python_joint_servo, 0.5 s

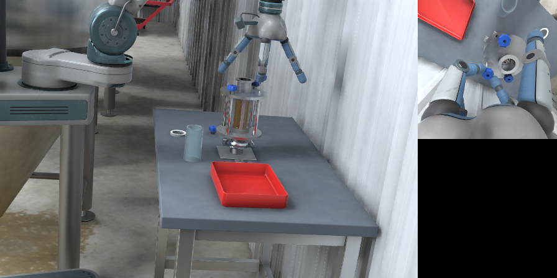R joints 38 -30 18 94 0 68 -69, 582 -153 240, 0 0 -100, 48 88 0, 21, tips 0 -18 157, 105 0 152, 0 21 157, -106 0 152. Torso joints 585. Camera -151 -1603 577, 36 88 -31, 93 -35 10
arm.servo_j([0.657, -0.524, 0.316, 1.638, -0.007, 1.190, -1.197])
arm.gripper.move(0.021)
arm.move_thumb(0.000, -0.018, 0.157)
arm.move_index(0.105, 0.000, 0.152)
arm.move_middle(0.000, 0.021, 0.157)
arm.move_ring(-0.106, 0.000, 0.152)
torso.move(0.585)

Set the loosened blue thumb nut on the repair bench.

arm.servo_j([0.494, -0.516, 0.283, 1.625, -0.007, 1.232, -0.806])
arm.gripper.move(0.006)
arm.move_thumb(0.000, -0.010, 0.153)
arm.move_index(0.102, 0.000, 0.154)
arm.move_middle(0.000, 0.006, 0.150)
arm.move_ring(-0.109, 0.000, 0.151)
